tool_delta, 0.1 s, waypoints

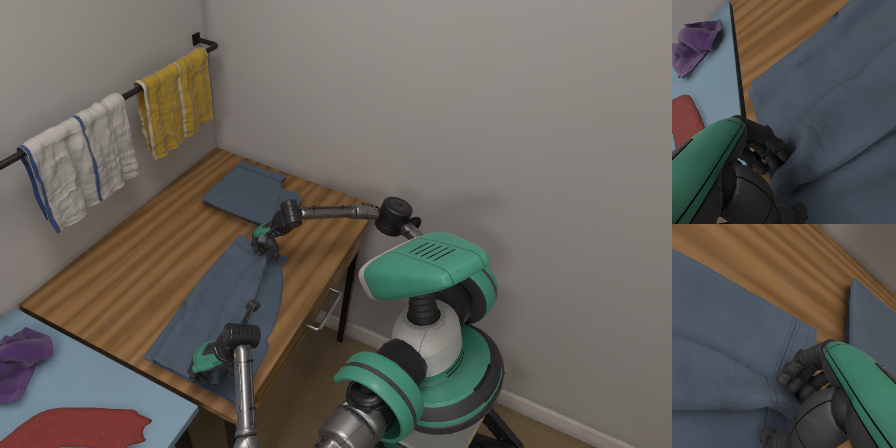R -114 1081 1017, 12 99 -6, -80 13 58, 45, tips 15 17 124, 21 77 125, 4 77 125, -13 77 122, -27 79 109. L -190 1077 617, 14 99 -3, 96 -15 -25, 45, tips 15 -17 124, 21 -77 126, 4 -77 125, -13 -77 121, -28 -79 109. Base. Camera 1952, 6 67 74, 100 -9 0

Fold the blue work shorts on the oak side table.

R500497500500500500499t500500500i500500500m500501500r500500500l500500500 L501504500501500500501t500501500i500500499m500499500r501501500l500500500 B499500500
